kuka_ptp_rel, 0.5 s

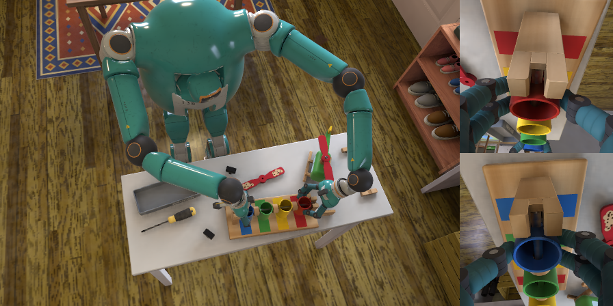R joints 83 17 -50 63 70 -85 -120, 550 73 108, 3 29 -96, -100 9 0, 36, tips 0 -27 145, 12 26 146, -12 26 145. L joints 90 62 -95 59 -41 70 -3, 566 279 102, -7 -49 -87, 100 -9 -3, 38, tips 0 27 145, 12 -28 146, -12 -27 146. Torso joints 466. Base. Camera 853 -122 1238, -42 15 -90, 23 97 6

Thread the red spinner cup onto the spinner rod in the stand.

R: PTP_REL {A1 -0.11, A2 -0.19, A3 -0.11, A4 -0.35, A5 -0.12, A6 0.27, A7 -0.20}
R: GRIP(21.3)
L: PTP_REL {A1 -0.23, A2 -0.26, A3 0.04, A4 -0.36, A5 0.02, A6 -0.06, A7 -0.21}
L: GRIP(22.7)
